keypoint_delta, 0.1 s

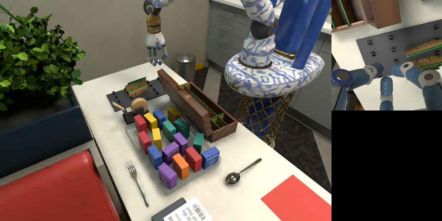R -63 478 915, 1 100 1, -96 0 26, 12, tips 0 -14 147, 12 8 147, -12 7 146. Base. Camera 674, -3 66 75, 100 4 0

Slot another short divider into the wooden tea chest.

R469527533498501489497500510t500500500i500500500m500500500 B500500500
